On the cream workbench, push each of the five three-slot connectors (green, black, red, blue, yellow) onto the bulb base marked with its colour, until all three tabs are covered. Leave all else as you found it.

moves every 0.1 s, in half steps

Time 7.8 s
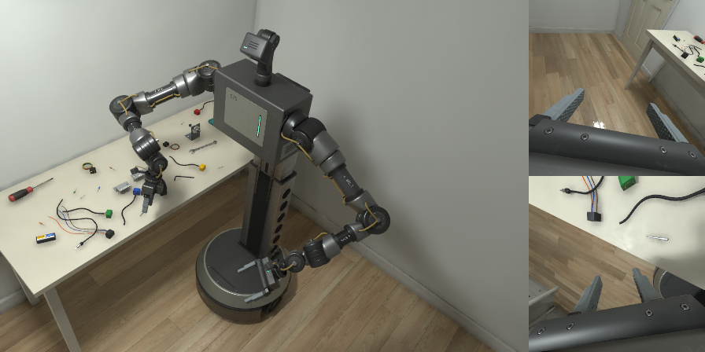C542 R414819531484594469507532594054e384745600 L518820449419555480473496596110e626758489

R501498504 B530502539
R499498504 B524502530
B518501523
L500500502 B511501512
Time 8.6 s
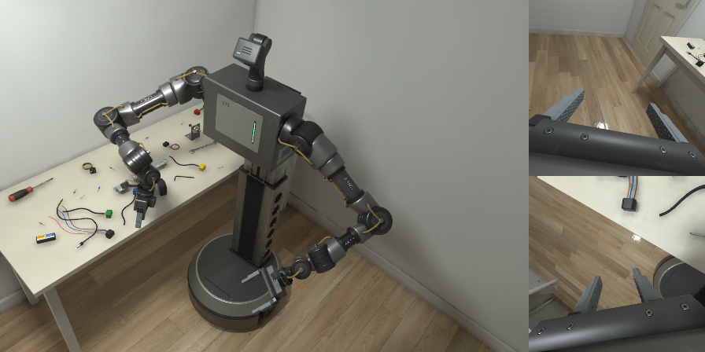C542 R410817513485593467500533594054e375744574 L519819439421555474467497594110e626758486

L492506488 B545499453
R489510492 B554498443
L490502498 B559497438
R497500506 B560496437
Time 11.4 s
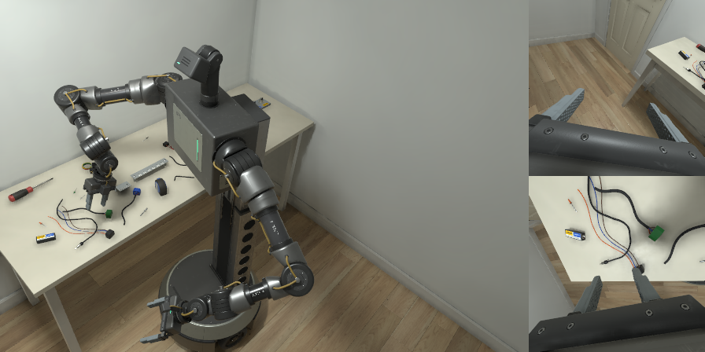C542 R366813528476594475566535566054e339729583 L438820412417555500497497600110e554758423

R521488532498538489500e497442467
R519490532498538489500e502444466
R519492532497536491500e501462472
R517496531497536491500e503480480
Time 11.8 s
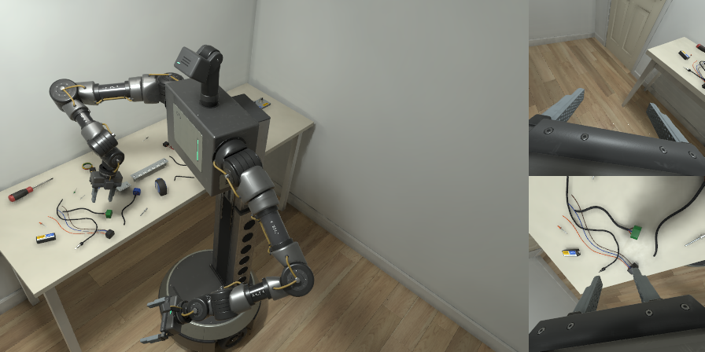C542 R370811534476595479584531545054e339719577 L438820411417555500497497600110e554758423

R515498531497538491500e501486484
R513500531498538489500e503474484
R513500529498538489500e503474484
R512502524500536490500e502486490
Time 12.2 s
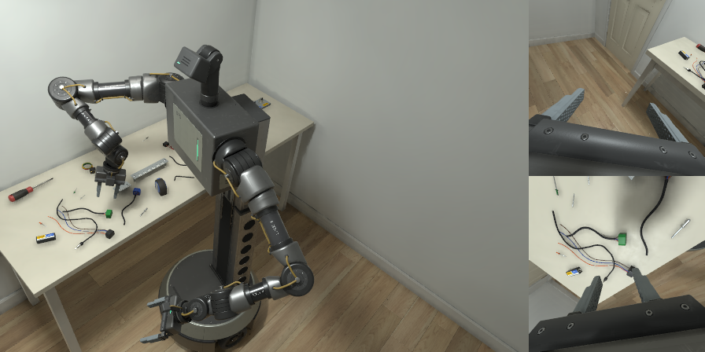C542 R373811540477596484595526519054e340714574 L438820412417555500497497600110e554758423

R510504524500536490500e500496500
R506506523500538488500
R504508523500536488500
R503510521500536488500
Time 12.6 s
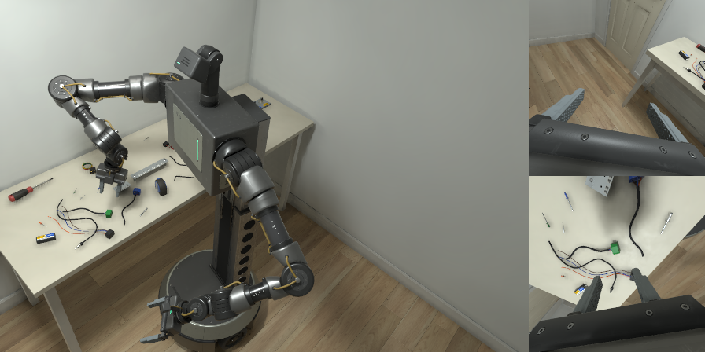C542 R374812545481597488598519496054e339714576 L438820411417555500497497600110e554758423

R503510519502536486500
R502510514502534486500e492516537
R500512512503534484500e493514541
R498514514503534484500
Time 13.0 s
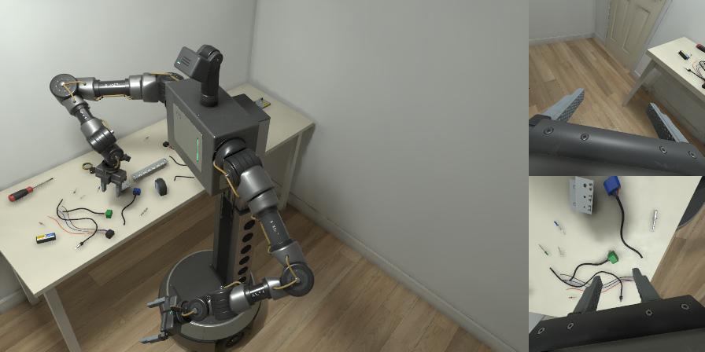C542 R375815548490599494594507467054e338717583 L438820411417555500497497600110e554758423

R498514512503534484500
R498514510503534482500
R495514507505532483500
R497508504504518489500
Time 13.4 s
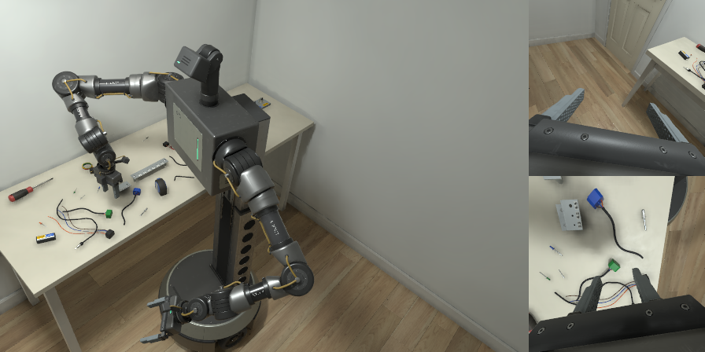C542 R374818550501600498584498446054e337718591 L438820412417555500497497600110e554758423

R500502502501506496500
R500500500
hold
R500500500500502498500
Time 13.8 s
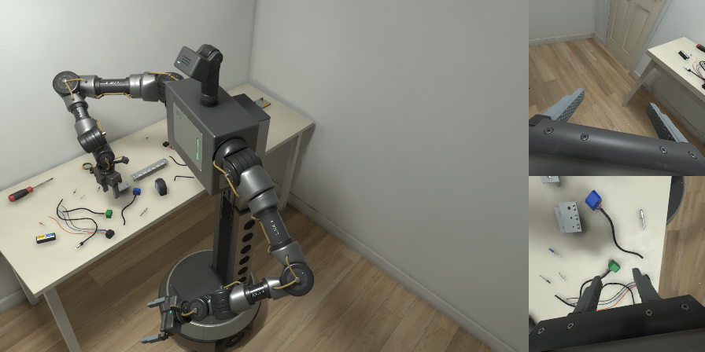C542 R374818550502600498584497445054e337719592 L438820411417555500497497600110e554758423

R498506502503514492500
R493512503505526485500
R491516503507530481500
R491516503508530479500
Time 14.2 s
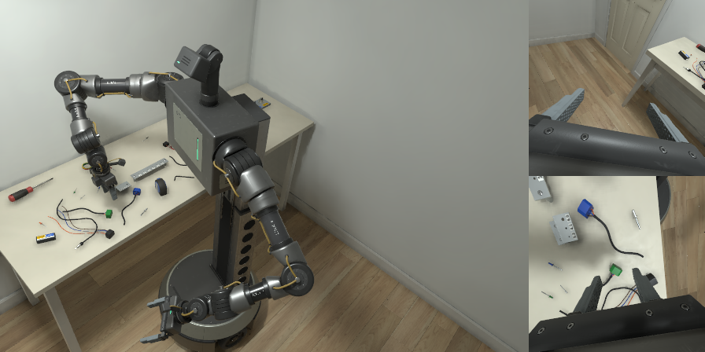C542 R373820551513599501572491431054e337720595 L438820412417555500497497600110e554758423

R491516503508530477500
R490514500508530477500
R490514498510528477500
R490516496512528478500
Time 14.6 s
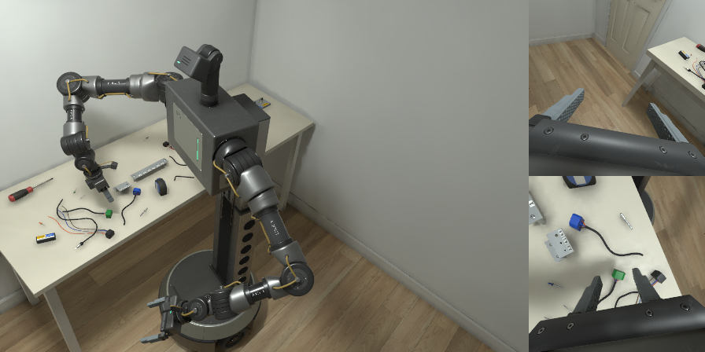C542 R371824551530595503553486417054e338724599 L438820412417555500497497600110e554758423

R490514496512528478500
R490514496512528476500
R489514494512526476500e502514486
R489514494513524474500
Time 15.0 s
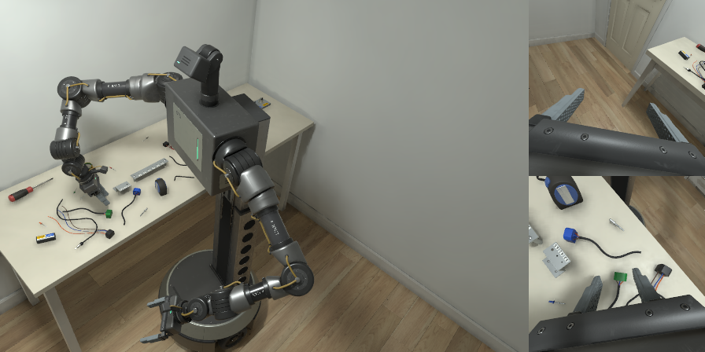C542 R368827550547588504533486407054e338727597 L438820412417555500497497600110e554758423

R487512494515524474500
R489512494515524474500
R487512492515522474500
R487514492517520474500e514542456
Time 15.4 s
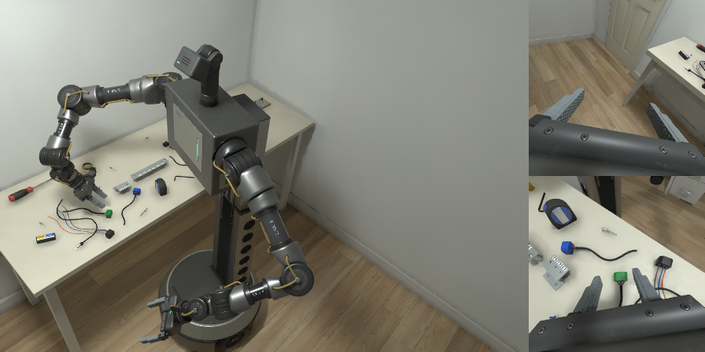C542 R365829548564576503514492401054e339733591 L438820412417555500497497600110e554758423

R489514492517518474500
R493514493514516476500
R497516493509512483500
R505520497506506491500
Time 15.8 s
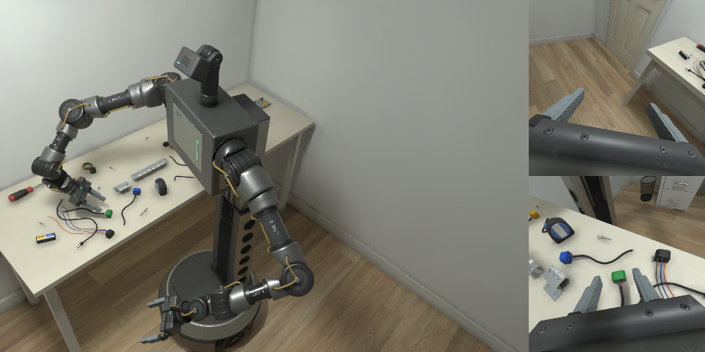C542 R364833547576565502503499400054e343741580 L438820411417555500497497600110e554758423

R508520499503502494500
R506514501
R504508501
hold
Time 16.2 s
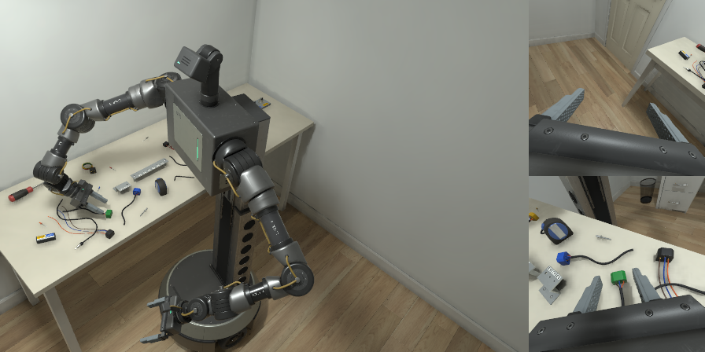C542 R365835546577564502503500400054e345744577 L438820411417555500497497600110e554758423

hold
R500500502
hold
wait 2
R502510500
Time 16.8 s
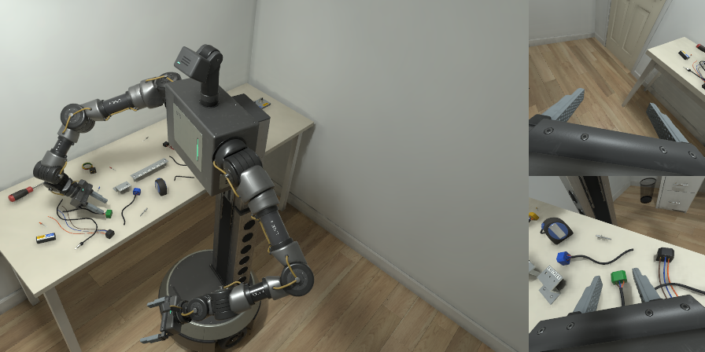C542 R365835547577564502503500400054e345744578 L438820411417555500497497600110e554758423

R506522501
R512538502
R516548503500502502500
R516542501
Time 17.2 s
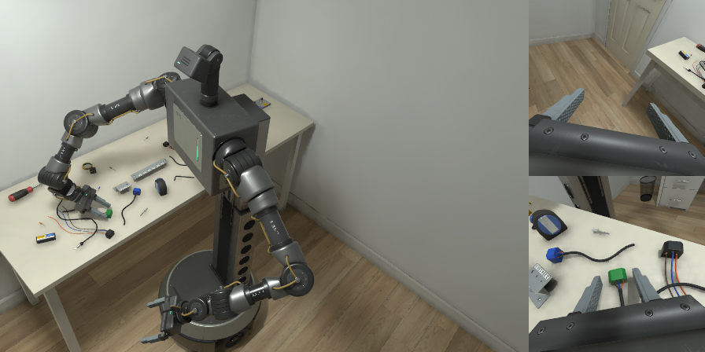C542 R368844547576564501502500400054e347749576 L438820411417555500497497600110e554758423

R510528500
R506514501500500500500
hold
R500500500
R500500500500500500460
R500500500500500500460
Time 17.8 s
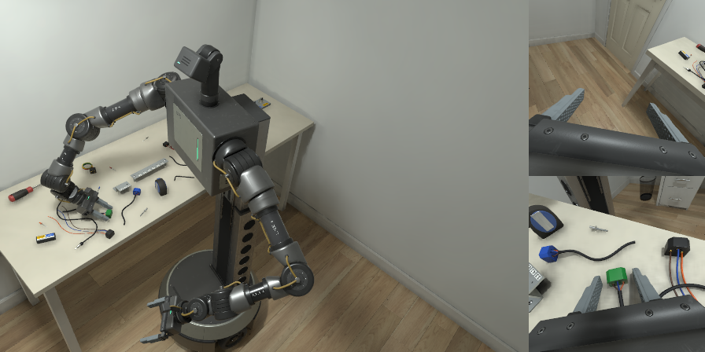C542 R369846547576564501502500400054e349752575 L438820411417555500497497600110e554758423

R500500500500500500460
hold
R500500500500500500461
hold
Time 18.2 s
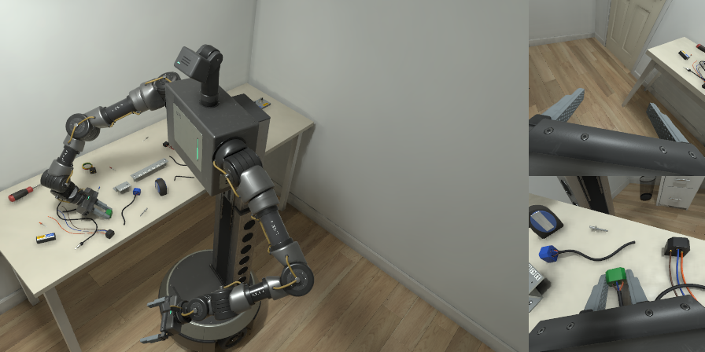C542 R369846547576564501502500400031e349752575 L438820411417555500497497600110e554758423

hold
hold
R504488501
R508474501
R516452501
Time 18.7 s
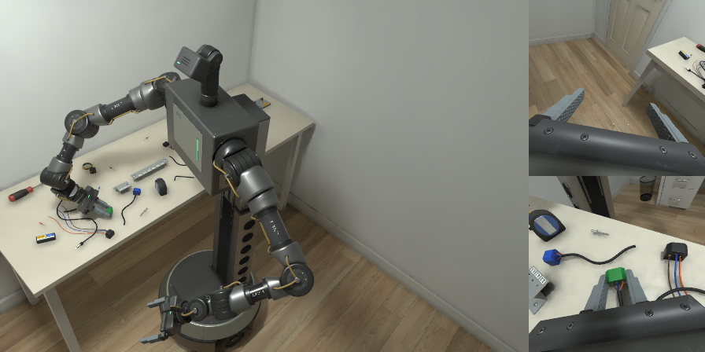C542 R370843547576565501502500400031e347750578 L438820411417555500497497600110e554758423

R521436508500498502500
R521436534493492507500
R515448565486486512500
R511464591483482515500
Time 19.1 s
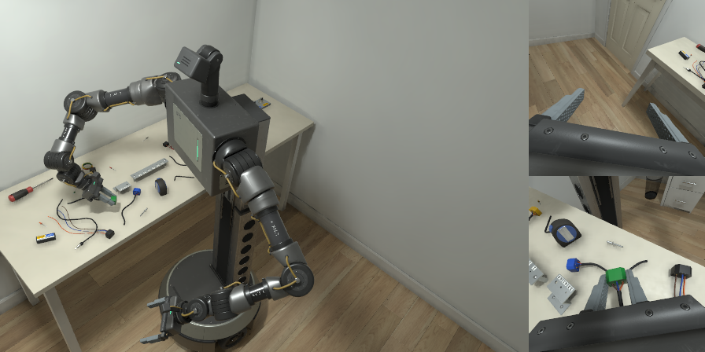C542 R374831556571570502509494401031e342742596 L438820411417555500497496600110e554758423

R507476603481478517500
R504484606481474519500
R505488604483472519500
R505488604484472520500e514460596
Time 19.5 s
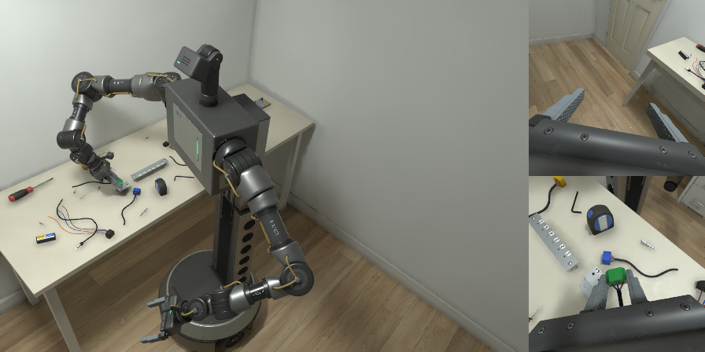C542 R376827579560580505530483406031e342734620 L438820412417555500497497600110e554758423

R504490606486470520500e519462590
R505492604487470518500e526466588
R504492606487470518500e535468593
R505492604489468518500e542476590
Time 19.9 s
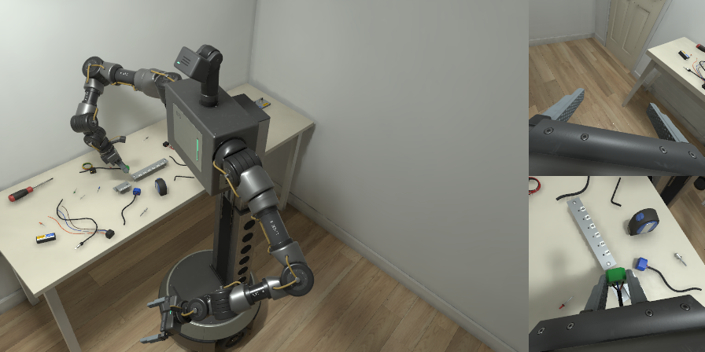C542 R377826601546588507552480417031e348727640 L438820411417555500497497600110e554758423

R505492602491468519500e546478585
R507494605493466517500
R505492602493466517500
R507492603495466517500
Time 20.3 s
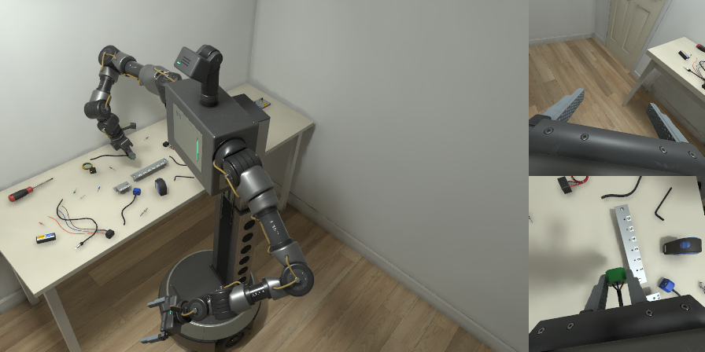C542 R378824623532594512573484434031e360722659 L438820411417555500497497600110e554758423

R509492601497466518500
R509494601499466516500
R508492599500466514500
R508492597500464514500
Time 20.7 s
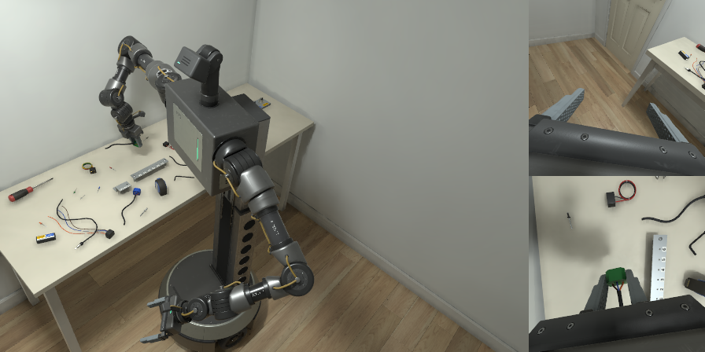C542 R380822644517597517589492454031e377716675 L438820412417555500497497600110e554758423

R510492597502464514500
R512490597504464513500e604472556
R514490596506464513500e605472548
R515490594506464513500e611470541
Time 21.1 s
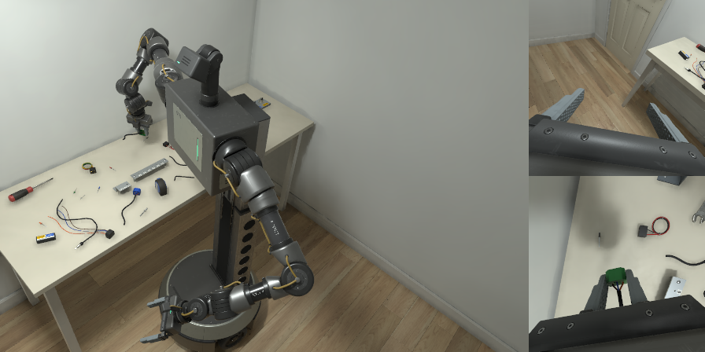C542 R383821664503597523598502479031e398710686 L438820412417555500497497600110e554758423

R515488594508464512500e608472532
R515488592510464510500e609474525
R516488586511466508500e603482517
R516490572511470506500
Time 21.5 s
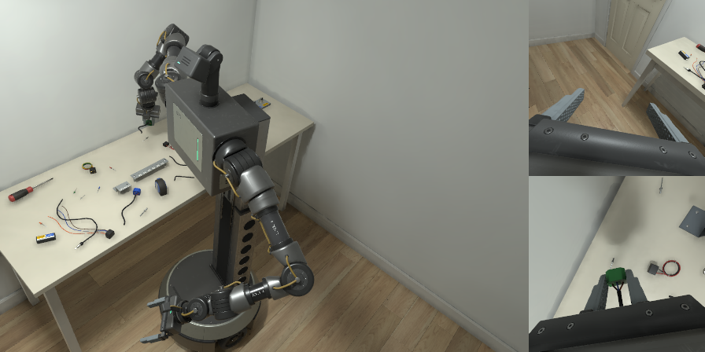C542 R386818683491595529600508504031e420704692 L438820412417555500497497600110e554758423

R513492555509478506500
R506494534505486505500
R503496519504492503500
R501500508
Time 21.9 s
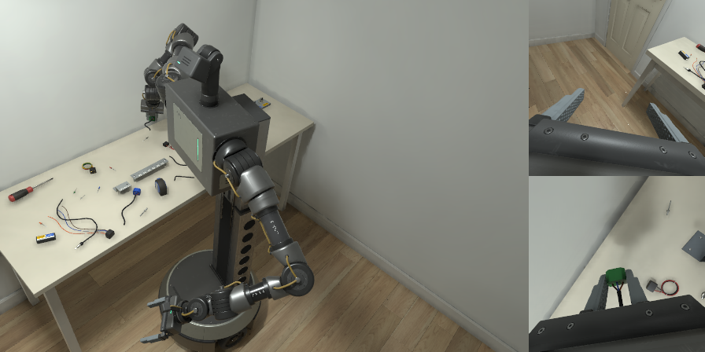C542 R388817690485594531598511514031e431703692 L438820412417555500497497600110e554758423

R500500502500498500500
hold
hold
hold
B497500502
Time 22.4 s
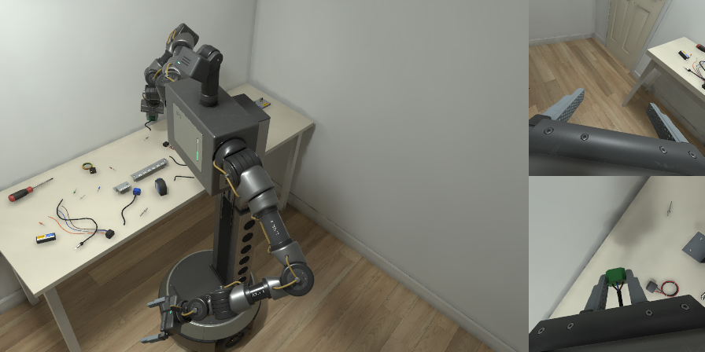C542 R388817690485594531598511515031e431703692 L438820412417555500497497600110e554758423

R500500500 B487500511
B472499523
R506500503 L508496503 B458499535
L513494506 B449498540
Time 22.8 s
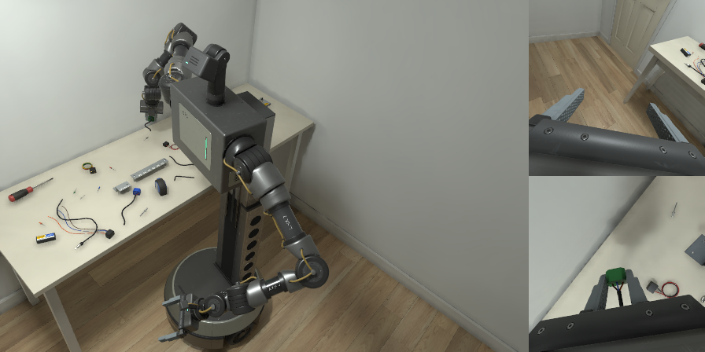C542 R387817689484594530597510521031e431703695 L456820415417556495491496600110e571758435

B446498543
B448498541
B455499535
B467499527
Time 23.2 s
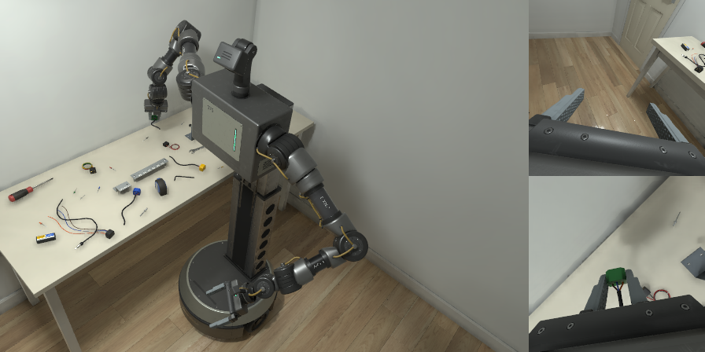C542 R390817692479594528594511533031e432703702 L492819427418555484479497598110e603758460

B482500515
R498500498 L495502495 B495500499
B498500484
B496500470
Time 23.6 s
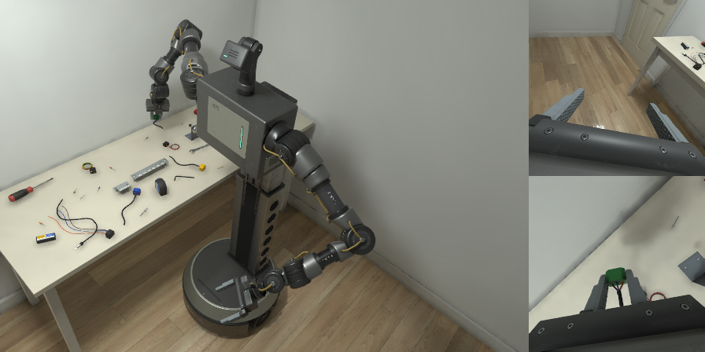C542 R393817694479594528594511533031e435703705 L495820430418555484478497598110e606758464

R502500502 L497500504 B493500457
R507500509 B490500445
B488500437
L500500500 B488501430
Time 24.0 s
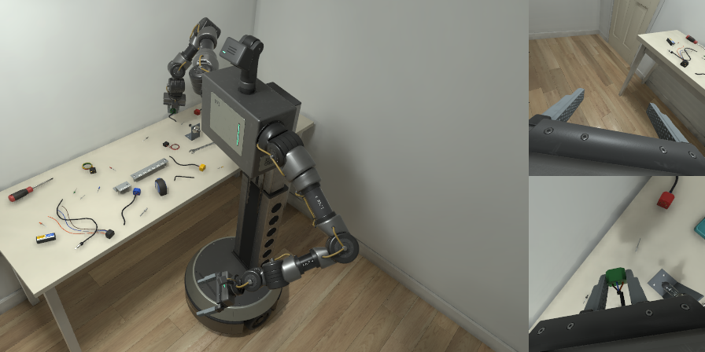C542 R415818715484594530598511518031e458703718 L475819438417555496494497600110e590759454

R500498498 B488501426
B488501429
B488501433
B489501441
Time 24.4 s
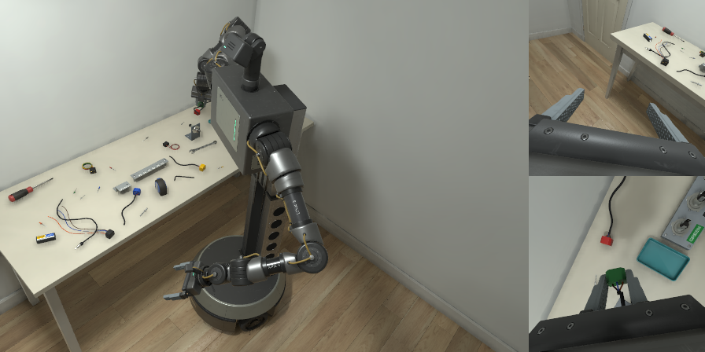C542 R451817736491594533599511497031e494703729 L449820453418555515515497599110e565759443

R500500500 B491500451
L500500498 B494500463
B496500478
R494498497 L499502496 B498500491
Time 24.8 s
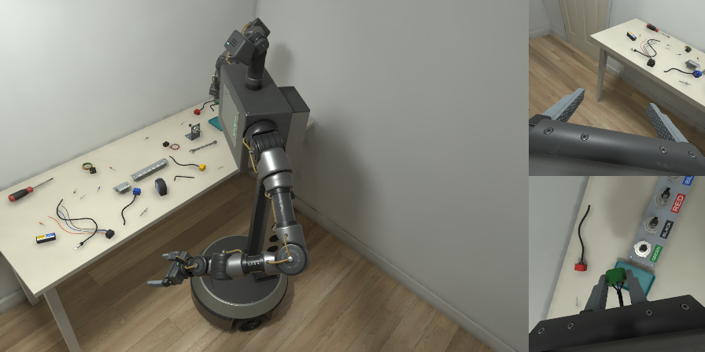C542 R472817744495594534598511485031e514703733 L437819463420555524527497596110e551758440

R494500497
L502500498
R500500500
hold
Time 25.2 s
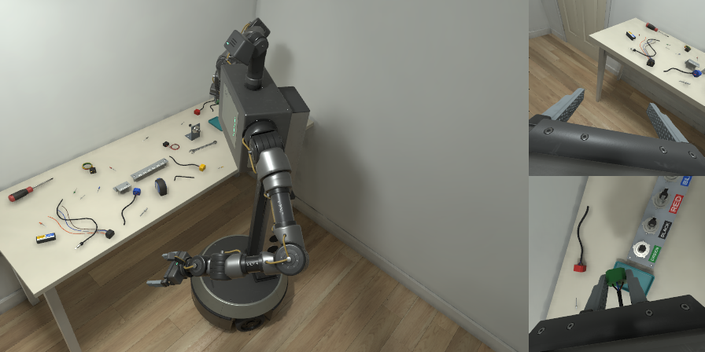C542 R471817744495594534598511485031e514703733 L437820463420555524527497596110e551758440

hold
hold
R504502499498496498500
R509508495497492495500
R519512497493484493500
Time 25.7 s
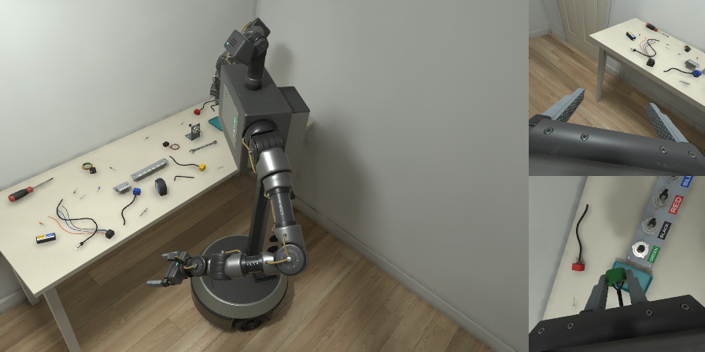C542 R472818743496594533599509488031e514703733 L437820463420555524527497596110e551758440

R525514498490478490500
R530516503484474489500
R529516507480474486500
R527512511476474486500
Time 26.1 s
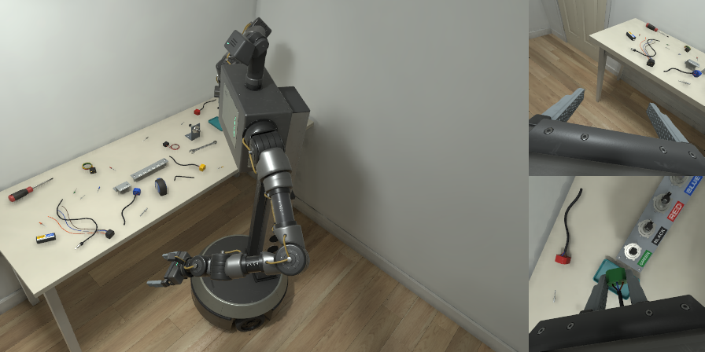C542 R478821744498598522600500505031e514702732 L437820463420555524527497596110e551758440

R522510514476474486500
R520508516474474485500
R520506516474474483500
R518504515474476485500e460504509
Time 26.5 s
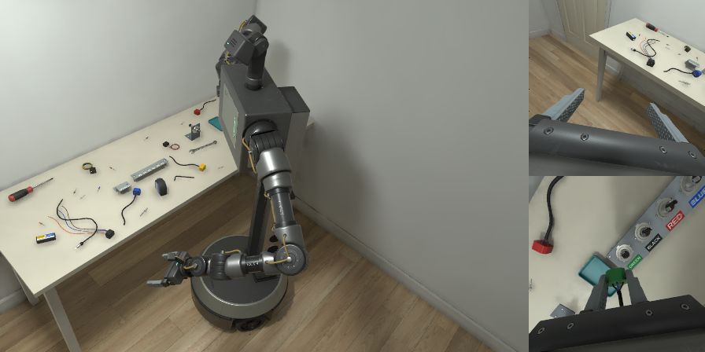C542 R482823746505600506597494523031e508700734 L437820463420555524527497596110e551758440

R513504516474476485500e454510510
R513504516472478485500
R512504514472478485500
R510504512472478485500
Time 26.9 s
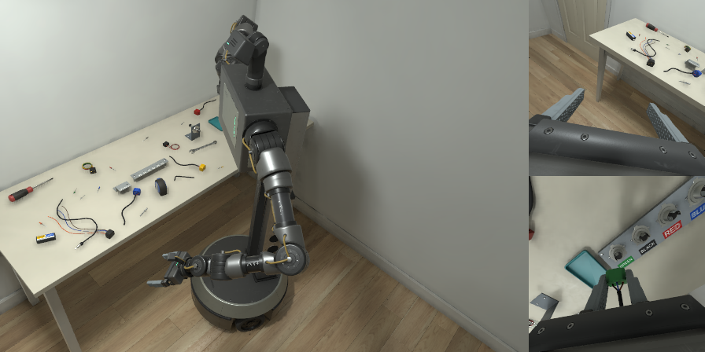C542 R486824750518597485590490543031e497703736 L437820463420555524527497596110e551758440

R510504512472476483500
R510504510472478483500
R507506507472478485500
R505506507472478487500e402538492
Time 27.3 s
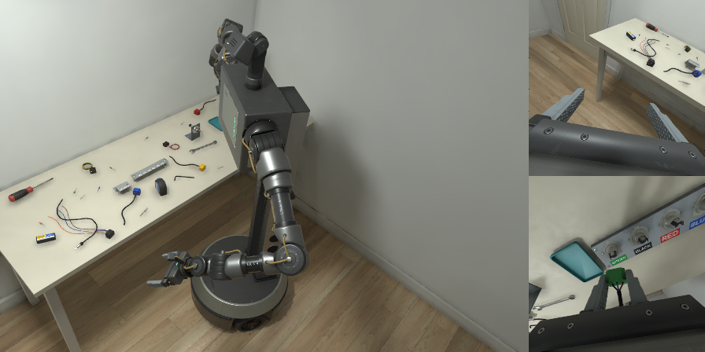C542 R488825752532590469580492559031e479709737 L437820463420555524527497596110e551758440

R503508505474478487500
R506512501474478485500
R505518497476482486500
R505528495483486491500
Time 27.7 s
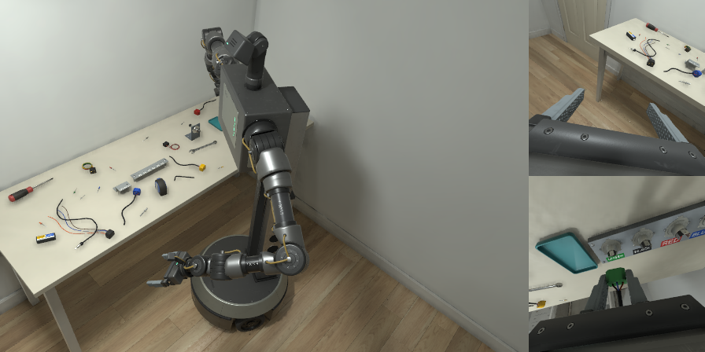C542 R488828752546579459570497572031e458720733 L437820463420555524527497596110e551758440

R503534496490492496500
R502528498496498499500
R502518498498500500500
R500508500
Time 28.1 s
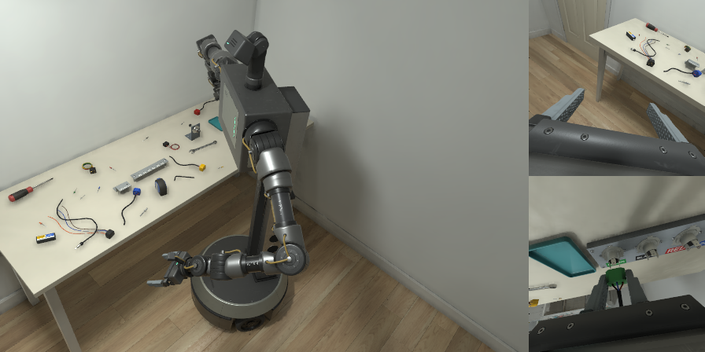C542 R489834752549576457567499574031e455729731 L437820463420555524527497596110e551758440

hold
hold
hold
hold
R500502500498498500500
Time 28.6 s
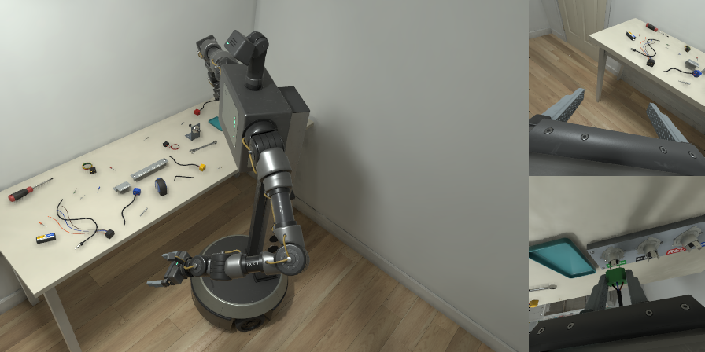C542 R489834752549576457567499574031e455729731 L437820463420555524527497596110e551758440

R498504500
R498506500498500502500
R500504502
R500504500
